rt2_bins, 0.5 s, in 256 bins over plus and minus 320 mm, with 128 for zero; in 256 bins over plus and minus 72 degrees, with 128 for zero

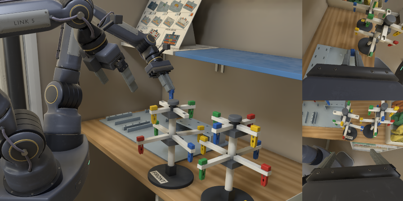R 307 -134 405, 38 41 -83, 73 -68 0, 110. L 469 292 288, 46 -48 -74, -73 -69 -1, 13. Base. Camera 405 -973 597, -1 96 -28, 100 1 2

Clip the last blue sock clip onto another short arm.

0 128 128 128 128 128 128 0 119 86 151 127 128 104 237 128 128 128
